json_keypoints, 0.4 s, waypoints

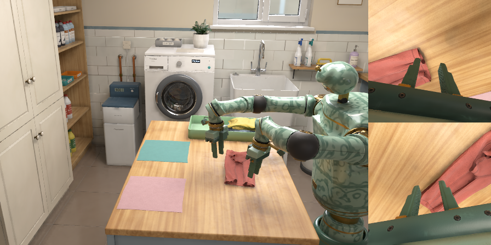R 590 -35 97, -11 2 -99, -60 -80 5, 36. L 449 110 85, 13 -3 -99, 61 79 5, 36. Base. Camera 659 1360 778, 6 -93 -36, -100 -7 1
{"right": {"points": [602.9, -37.3, 216.6, 607.1, -12.4, 95.9, 573.3, -57.4, 98.6]}, "left": {"points": [433.8, 113.1, 204.4, 465.9, 131.8, 86.8, 431.7, 87.3, 83.9]}, "base": [0.0, 0.0, 0.000]}

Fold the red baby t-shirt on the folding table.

{"right": {"points": [584.5, 33.1, 182.5, 571.2, 63.5, 63.8, 560.3, 8.2, 64.3]}, "left": {"points": [424.9, 82.6, 180.4, 450.5, 107.2, 62.4, 439.1, 52.2, 61.8]}, "base": [0.3, 0.2, 0.000]}
